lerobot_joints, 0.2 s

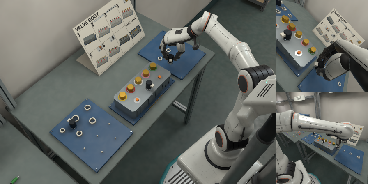R joints 26 -1 108 20 65 -90, 562 -109 132, 2 0 -100, 87 49 2, 21, tips 21 44 176, 35 86 179, 9 87 178, -15 61 79, -31 60 72. Torso joints 387. Base. Camera -111 679 1224, 45 -38 -81, -64 -77 0
{"j1.pos": 26.2, "j2.pos": -1.5, "j3.pos": 108.0, "j4.pos": 19.9, "j5.pos": 65.1, "j6.pos": -90.3, "grip.pos": 16, "thumb_x.pos": 21.0, "thumb_y.pos": 44.1, "thumb_z.pos": 176.3, "index_x.pos": 34.6, "index_y.pos": 86.3, "index_z.pos": 178.8, "middle_x.pos": 8.8, "middle_y.pos": 87.4, "middle_z.pos": 177.5, "ring_x.pos": -14.7, "ring_y.pos": 60.8, "ring_z.pos": 79.1, "little_x.pos": -31.4, "little_y.pos": 59.8, "little_z.pos": 71.9, "t1.pos": 387.1, "forward.pos": 0.0, "left.pos": 0.0, "turn_left.pos": 0.0}

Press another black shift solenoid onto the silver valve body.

{"j1.pos": 26.2, "j2.pos": 0.7, "j3.pos": 105.1, "j4.pos": 18.7, "j5.pos": 73.2, "j6.pos": -99.7, "grip.pos": 5, "thumb_x.pos": 25.7, "thumb_y.pos": 74.3, "thumb_z.pos": 166.2, "index_x.pos": 30.7, "index_y.pos": 67.4, "index_z.pos": 171.8, "middle_x.pos": 8.3, "middle_y.pos": 74.6, "middle_z.pos": 172.3, "ring_x.pos": -14.2, "ring_y.pos": 60.6, "ring_z.pos": 79.3, "little_x.pos": -30.7, "little_y.pos": 59.7, "little_z.pos": 72.0, "t1.pos": 387.2, "forward.pos": -0.1, "left.pos": -0.1, "turn_left.pos": 0.0}
